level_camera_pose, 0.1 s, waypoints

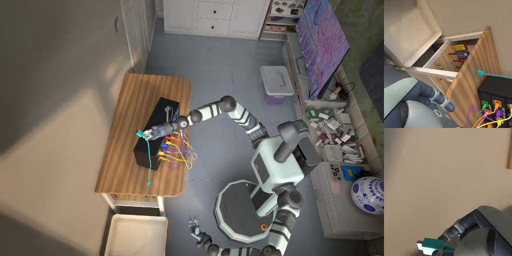R -173 1003 619, -64 -53 -56, -65 76 3, 2, tips 11 29 104, 15 48 106, 5 37 53, -9 36 47. L 85 1472 358, -25 -18 95, 52 -85 -2, 15, tips 12 -20 105, 13 -59 106, 6 -37 62, -8 -34 55. Base. Camera 1658, 5 83 55, 100 -5 0
R457751405436447444435576503002t500500500i500500500m500500500r500500500 L521868340475482595552415498015t500500500i500500500m500500500r500500500 B500500500

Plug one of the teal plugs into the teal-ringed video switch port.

R458756406437450440440580498001t503514495i501486494 L521868340475483595552415498015m500500501 B500501500
